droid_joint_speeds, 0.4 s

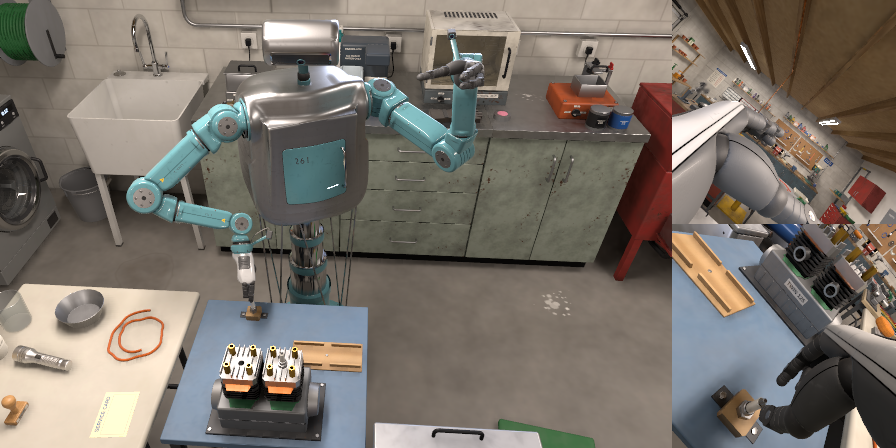R joints 17 63 -81 130 -15 -75 103, 255 -265 860, 0 0 -100, 97 -25 0, 16, tips 15 25 124, 15 68 125, 6 43 74. L joints 74 22 -5 106 56 -68 84, 512 152 1592, 27 -96 5, -92 -28 -27, 96, tips 15 12 123, 21 -106 124, 4 -106 125. Torso joints 432. Base. Camera 1383 -418 2015, -73 28 -62, 36 93 0

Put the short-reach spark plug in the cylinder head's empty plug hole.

[-0.05, -0.07, 0.00, -0.17, -0.08, 0.09, 0.08, 0.88, 0.000, 0.009, -0.001, 0.002, -0.012, -0.001, 0.000, 0.000, 0.000, 0.00, 0.00, 0.00, 0.00, 0.00, 0.00, 0.00, 0.00, 0.000, 0.000, 0.000, 0.000, 0.000, 0.000, 0.000, 0.000, 0.000, 0.000, 0.000, 0.000, 0.000]
